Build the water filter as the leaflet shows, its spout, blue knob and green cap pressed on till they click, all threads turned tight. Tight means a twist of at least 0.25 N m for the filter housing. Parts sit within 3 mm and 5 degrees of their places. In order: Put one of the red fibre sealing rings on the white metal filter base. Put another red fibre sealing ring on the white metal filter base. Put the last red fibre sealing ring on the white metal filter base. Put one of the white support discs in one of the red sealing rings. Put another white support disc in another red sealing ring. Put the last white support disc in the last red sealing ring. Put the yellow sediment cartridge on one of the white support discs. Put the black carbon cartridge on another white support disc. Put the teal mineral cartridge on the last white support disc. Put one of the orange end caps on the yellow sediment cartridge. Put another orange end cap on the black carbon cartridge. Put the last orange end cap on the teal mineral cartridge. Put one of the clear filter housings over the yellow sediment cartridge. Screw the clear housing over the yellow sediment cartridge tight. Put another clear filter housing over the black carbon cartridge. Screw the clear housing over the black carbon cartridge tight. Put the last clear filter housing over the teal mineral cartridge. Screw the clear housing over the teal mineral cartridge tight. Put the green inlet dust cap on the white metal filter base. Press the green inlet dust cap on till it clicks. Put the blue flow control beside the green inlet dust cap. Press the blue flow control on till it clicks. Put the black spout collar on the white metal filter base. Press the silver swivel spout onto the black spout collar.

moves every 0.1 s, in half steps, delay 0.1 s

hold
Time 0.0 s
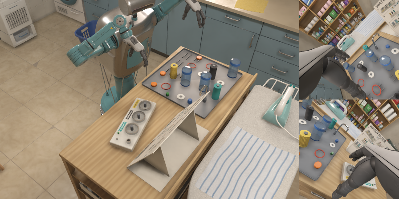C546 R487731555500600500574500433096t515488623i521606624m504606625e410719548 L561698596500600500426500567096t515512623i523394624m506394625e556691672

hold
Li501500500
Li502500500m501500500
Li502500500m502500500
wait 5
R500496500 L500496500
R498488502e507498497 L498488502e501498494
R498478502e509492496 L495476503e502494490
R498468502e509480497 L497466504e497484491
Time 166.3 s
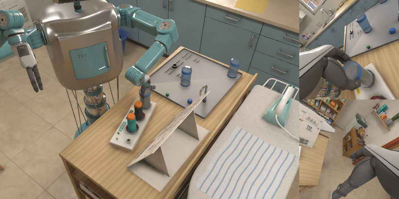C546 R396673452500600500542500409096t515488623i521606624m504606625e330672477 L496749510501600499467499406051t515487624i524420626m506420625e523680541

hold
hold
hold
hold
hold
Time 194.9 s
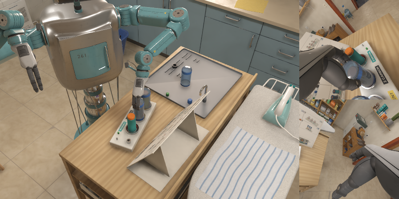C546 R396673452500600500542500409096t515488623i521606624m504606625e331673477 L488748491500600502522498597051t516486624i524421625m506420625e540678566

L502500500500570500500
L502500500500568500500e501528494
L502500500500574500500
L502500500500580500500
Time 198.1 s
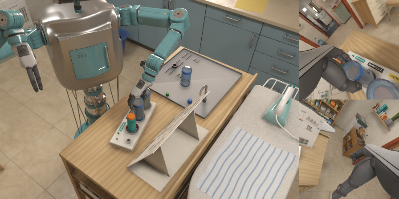C546 R395673452500600500542500409096t515488623i521606624m504606625e331673477 L488747491501600501565498576064t515493624i524413625m506414626e540679566

L498500500500430502500
L500500500500426502500
L500500498500418500500
L501500496498408500500
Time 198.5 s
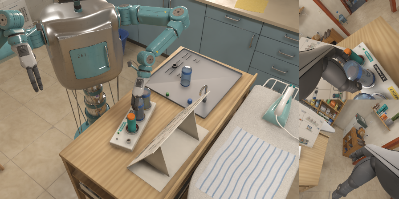C546 R396673452500600500542500409096t515488623i521606624m504606625e331673477 L488747491500600502519498598064t515493624i524413625m506414626e540677567

L501500496498398500500e470508440
L500498498500390500500
L500498498500386500500e446504415
L500500500500388500500
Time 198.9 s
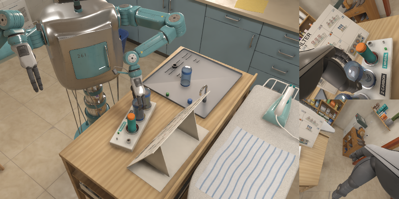C546 R396673452500600500542500409096t515488623i521606624m504606625e331673477 L488747491499600501447498585064t515493624i524413625m506414626e534679556

L500500502500422498500
L500502502500466498500
hold
hold
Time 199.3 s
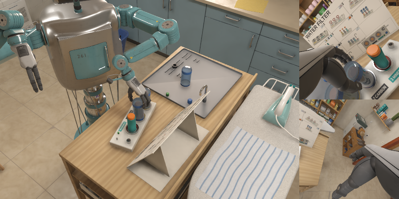C546 R395673452500600500542500409096t515488623i521606624m504606625e331673477 L488747491499600500415499553064t515493624i524413625m506414626e526681544

hold
L498502500502504500500t500495500i500505500m500505500
L498502500500508500500t500489500i500510500m500510500
L500502500500510500500t500497500i500501500m500501499
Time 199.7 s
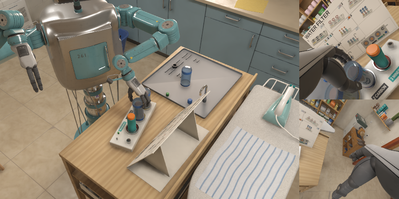C546 R395673452500600500542500409096t515488623i521606624m504606625e331673477 L488748491499600500416499555060t515491624i524416625m506416626e526681544

L502500500500518500500t500492500i500503500m500503499
L502500500500550500500t500486499i499505500m500505499e528488536
L500500500500586500500t500482498i499508500m500508499
L502500500500604502500e554492581
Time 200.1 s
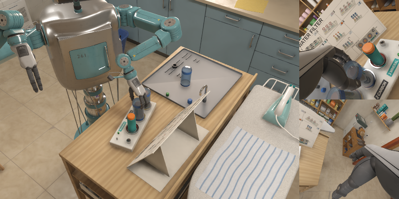C546 R395673452500600500542500409096t515488623i521606624m504606625e331673477 L488748491499600501433499575052t516486625i524419625m506419625e529680548

L502500500500608502500t500482497i499509499m500509498
L502500498500606500500e536494570
L500500500500602500500e520476548
L500500500500590500500
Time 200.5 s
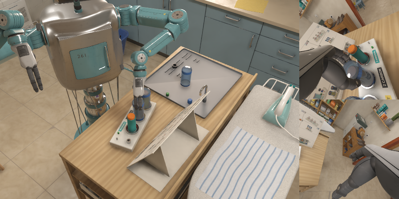C546 R395673452500600500542500409096t515488623i521606624m504606625e331673477 L488748491500600502503498600051t516486625i524420625m506420625e538679563

L502500500500576502500
L502500498500568502500
L502500498500566500500e499508494
L500500498500568500500
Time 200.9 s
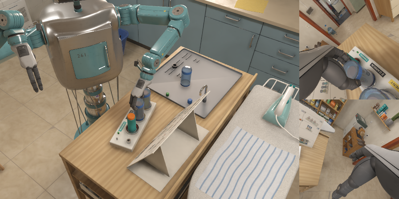C546 R395673452500600500542500409096t515488623i521606624m504606625e331673477 L488748491500600502555499584051t516485625i524420625m506420625e539675567

L500500498500568500500
L500498498500576500500
L500498498500592500500e480536454
L500500500500604500500
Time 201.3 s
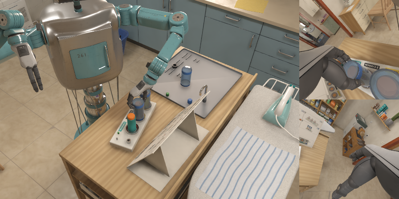C546 R396673452500600500542500409096t515488623i521606624m504606625e331673477 L488748491501600501589499545051t517485625i524420625m506420625e539682563

L498498500500610500500
L498498500500610500500e442516418
L498498500500610500500
L498498500500610498500t498483497i500509499
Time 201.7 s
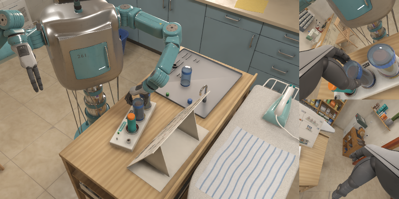C546 R396673452500600500542500409096t515488623i521606624m504606625e331673477 L488748491500600500595499470051t517485625i524420625m506420625e530688548

L498498500500610498500e427498434
L498498500500590498500
L500496500500548498500
hold
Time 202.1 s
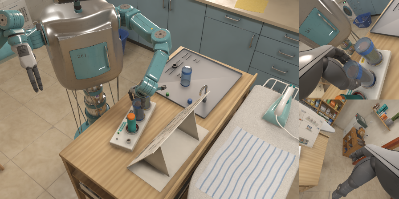C546 R396673452500600500542500409096t515488623i521606624m504606625e331673477 L488748491500600499555499417051t516486624i525420625m506420625e517689535

hold
L498498500500502498500
hold
Lt499486498i499507499m500507499
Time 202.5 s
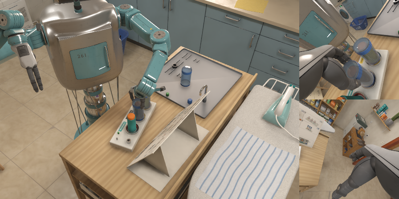C546 R396673452500600500542500409096t515488623i521606624m504606625e331673477 L488748491501600499553499415051t516485624i525420625m506420625e515689534

L500496500500498500500t500495500i499503500m500503500
L500496500500494500500t500501500i500499500m500499500
L498496500500490500500t500501500i500499500m500499500
L498496500500482498500t500501500i500498500m500498500
L500498500500452498500t500502500i500498500m500498500e530494526
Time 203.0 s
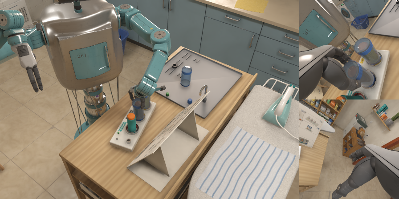C546 R396673452500600500542500409096t515488623i521606624m504606625e331673477 L488748491500600499556499417054t516488625i525418626m506418625e516689535

L502500502500416500500t500505500i500495500m500495500
L502502502500396502500t500506500i500496500m500497500
L502502502500392502500t500504500i499498500m500498500e571494578
L502500500500392500500t500501500
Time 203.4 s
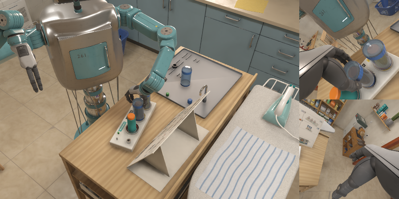C546 R396673452500600500542500409096t515488623i521606624m504606625e331673477 L488748491502600500590498456062t515492625i525414626m506414625e526689543

L500500500500392500500
L500500500500392502500e544472573
L500500500500396502500
L500500500498412502500e516446544
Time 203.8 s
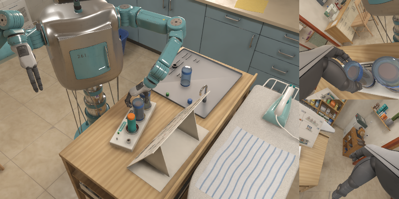C546 R396673452500600500542500409096t515488623i521606624m504606625e331673477 L488748491502600501595498532064t515493625i524414626m506414625e537684559

L498500502498428502500
L500500500500436502500
L500500500502440502500e493458505
L498500502502440500500e499488504
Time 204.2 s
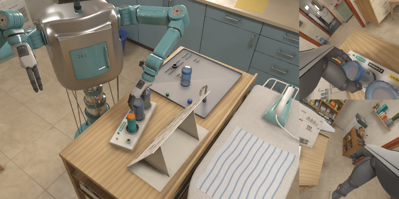C546 R395673452500600500542500409096t515488623i521606624m504606625e331673477 L488748491501600501563499578064t515493625i524414626m506414625e539673565

L498500502500438500500e511526508
Re498496502 L500500498498436500500e511548504
L502500498500426500500
L502500498500410500500
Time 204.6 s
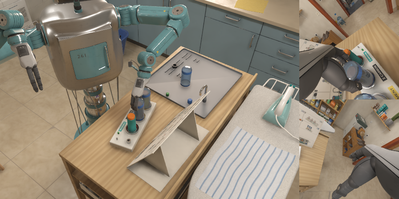C546 R396673452500600500542500409096t515488623i521606624m504606625e331673477 L488748491500600502524498597064t515493625i524414626m506414625e539676566

L501500496498398500500
L498500498498394500500
L500498500498418500500
L500500500500460500500
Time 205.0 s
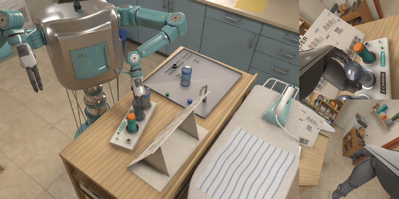C546 R395673452500600500542500409096t515488623i521606624m504606625e331673477 L488748491499600501456499590064t515493625i524414626m506414625e535681556

hold
hold
hold
L500500500500504498500t500497500i500503500m501503500
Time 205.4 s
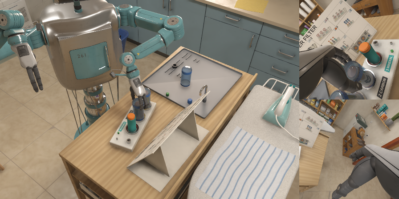C546 R396673452500600500542500409096t515488623i521606624m504606625e331673477 L488748491499600500441499581064t515493625i524414626m506414625e532681552

L500502500500506500500t500492500i500508500m501509500e503492505
L500502500500510500500t500489500i500511500m500511500
L500502500500518500500t500499500i500501500m500501500
L500500500500552500500t500494499i500501499m500502499
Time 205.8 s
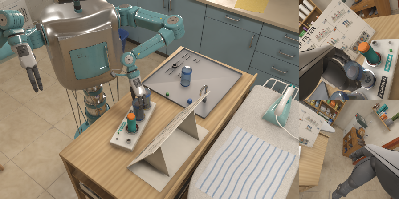C546 R396673452500600500542500409096t515488623i521606624m504606625e331673477 L488748491499600500445499583053t515488625i524420626m507420626e533680553

L500502502502586500500t500486498i499504499m500505498
L502500502500602500500t500483498i499507499m500507498e536490570
L500500500500604500500t500485498m500508498e520474548
L500500500500592502500t499484498i499510499m500511498
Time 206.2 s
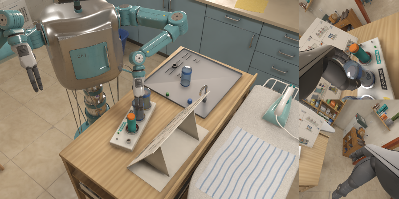C546 R396673452500600500542500409096t515488623i521606624m504606625e331673477 L488748491500600502494498600051t516486624i524419625m506419625e538680563

L500500500500576502500
L500500498500568500500
L502498498500568500500e497504491
L502498498500568500500
